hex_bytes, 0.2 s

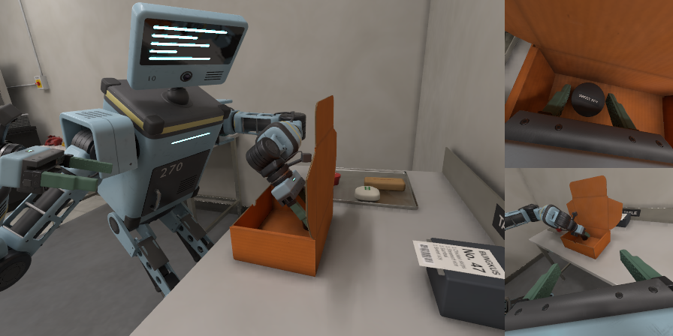R -295 134 457, 90 34 27, 30 -4 -95, 110. L 132 339 625, 56 79 -25, -40 0 -92, 66. Base. Camera 376, -2 30 95, 100 8 0

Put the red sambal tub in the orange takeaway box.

8008008008008008000008747FF75E8008008005AE800800800
